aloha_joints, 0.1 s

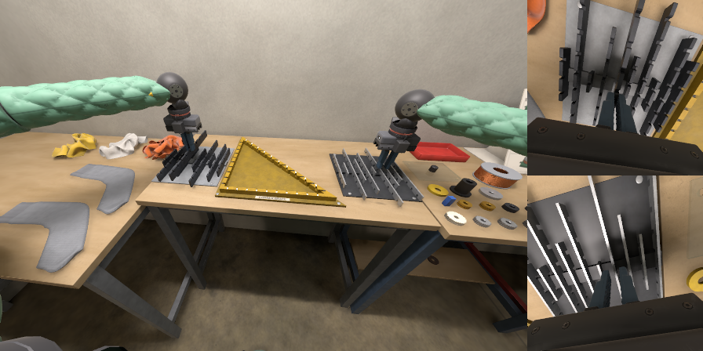R joints 99 64 -94 112 95 -92 48, 710 -367 42, 0 -1 -100, -1 -100 1, 16. L joints 110 62 -104 112 -81 90 -131, 708 355 73, 0 0 -100, 1 -100 0, 6. Torso joints 489. Base. Head 6 39. Camera 146 9 415, 77 8 -63, 11 -99 0
[1.912, 1.086, -1.811, 1.951, -1.406, 1.567, -2.281, 0.05, 1.733, 1.113, -1.649, 1.952, 1.650, -1.606, 0.843, 0.14, 0.489, 0.000, 0.000, 0.000, 0.108, 0.673]

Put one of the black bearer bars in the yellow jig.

[1.927, 1.063, -1.792, 1.976, -1.382, 1.584, -2.121, 0.00, 1.733, 1.112, -1.649, 1.951, 1.650, -1.605, 0.842, 0.14, 0.489, 0.000, 0.000, 0.000, 0.107, 0.673]
